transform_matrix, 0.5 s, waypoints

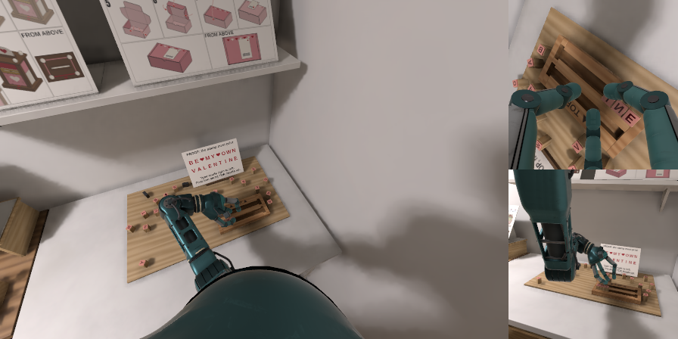R 455 123 94, 20 -53 -82, -43 71 -56, 31, tips 0 -25 152, 20 12 152, -20 12 152. Base. Camera 107 7 785, 64 6 -76, 9 -100 0
matrix: -0.884 -0.425 0.195 0.455 -0.460 0.710 -0.534 0.123 0.088 -0.561 -0.823 0.094; gripper: 0.031; thumb: 0.000 -0.025 0.152; index: 0.020 0.012 0.152; middle: -0.020 0.012 0.152
base: 0.000 0.000 0.000

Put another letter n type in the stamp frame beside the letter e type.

matrix: -0.884 -0.425 0.194 0.455 -0.459 0.709 -0.535 0.123 0.090 -0.562 -0.822 0.107; gripper: 0.032; middle: -0.021 0.012 0.153
